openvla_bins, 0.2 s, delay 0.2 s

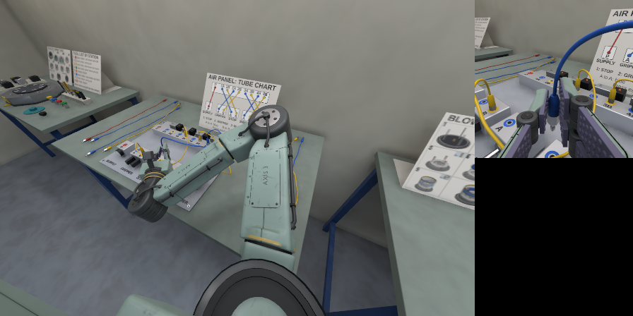R -279 -28 592, -22 -61 76, 98 -16 15, 11. Base. Camera 1354, 0 -72 -69

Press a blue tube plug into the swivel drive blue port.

128 133 134 128 128 128 1 128 128 128
